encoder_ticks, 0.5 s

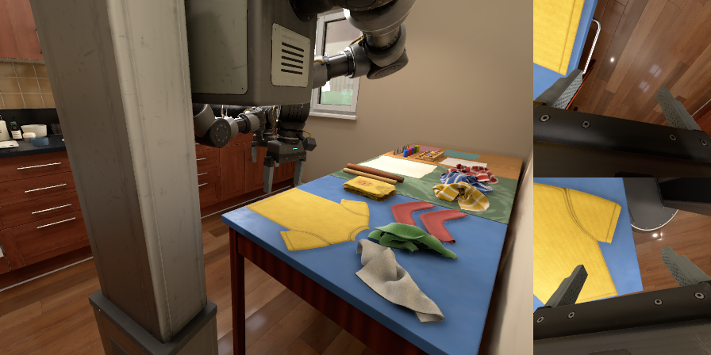R joints 82 0 -114 131 -72 -23 143, 267 -54 1023, -4 6 -100, -97 24 6, 110. L joints 34 -2 -3 69 0 -103 4, 615 224 963, 0 0 -100, 0 100 0, 110. Torso joints 945. Base. Camera -308 -358 1266, 80 50 -33, 53 -85 2
2976,2047,749,3541,1225,1791,3675,110,2434,2024,2013,2829,2045,879,2093,110,945,0,0,2048

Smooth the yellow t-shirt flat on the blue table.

3005,2034,707,3558,1219,1787,3679,110,2434,2024,2013,2829,2045,880,2093,110,945,0,0,2048
